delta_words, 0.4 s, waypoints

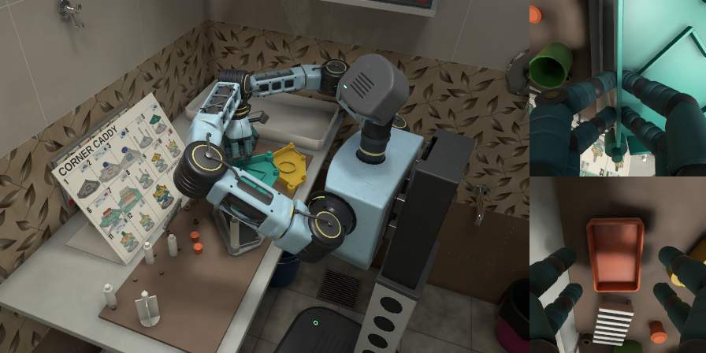R -52 842 1205, 0 100 0, 96 0 -29, 67, tips 19 -42 131, 19 42 131, -19 42 131, -19 -42 131. L -44 705 941, 6 99 -15, 39 -16 -90, 0, tips 19 7 131, 19 -7 131, -19 -7 130, -19 7 130. Base. Camera 904, 3 63 78, 100 -4 0

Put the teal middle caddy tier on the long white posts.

R near 1 tipaway 0 open 1t500500500i500500500m500500500r500500500 L right 3 down 4 away 8 cw 2t500478487i500533477m500533477r500468476 B500500500
